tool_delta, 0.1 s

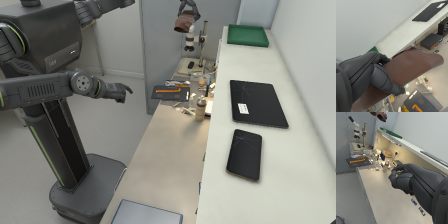R -181 442 635, -1 92 40, 91 -16 39, 0, tips 28 65 79, 24 92 102, 5 34 53, -8 32 49, -18 31 46. L 100 272 1102, -6 99 -15, -94 -1 35, 64, tips 15 1 104, 17 -79 105, 3 -72 105, -11 -72 102, -23 -85 88. Base. Camera 1525, 1 62 78, 100 -1 0

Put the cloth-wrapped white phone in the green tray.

R500500500500500500500t500500500i500500500m500500501r500500500l500500500 L500500499500500500485t498482501i500514500m500503500r500503500l500500500 B500500500
